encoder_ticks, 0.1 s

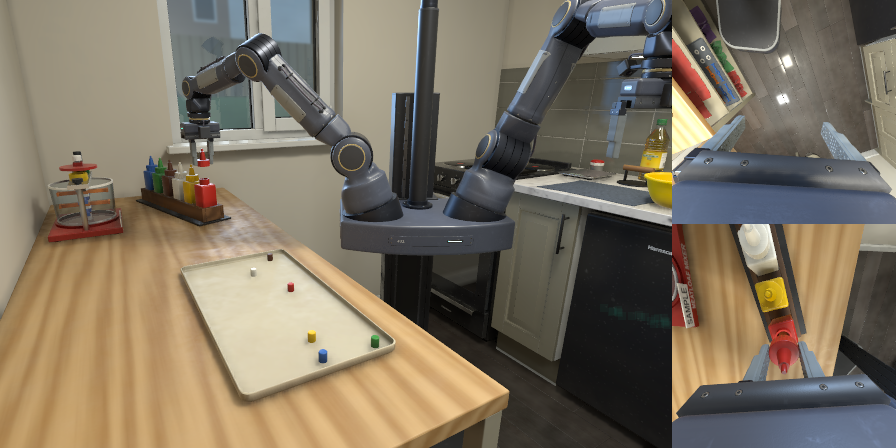R joints 93 25 -41 68 28 74 -168, -159 -675 201, -5 -3 -100, -60 80 0, 40. L joints 0 10 -1 86 -20 83 1, 430 308 306, 0 0 -100, 0 100 0, 110. Torso joints 581. Base. Camera 1163 -244 395, -96 0 -29, 0 100 0
3101,2327,1578,2825,2369,2893,137,40,2052,2165,2040,3030,1820,2998,2063,110,581,0,0,2048

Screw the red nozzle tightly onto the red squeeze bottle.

3016,2284,1561,2960,2320,2695,146,31,2052,2165,2040,3030,1820,2998,2063,110,581,0,0,2048
